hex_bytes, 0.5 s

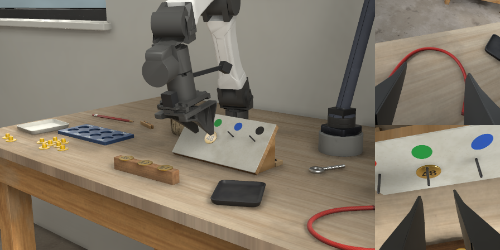R 29 284 1166, 16 98 12, 75 -4 -66, 40. L 315 245 796, -85 48 -22, -28 -5 96, 75. Camera 361, 0 23 97, 100 2 0

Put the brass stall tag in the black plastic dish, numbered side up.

8BA7AD8BD808820803776800800800800800800000
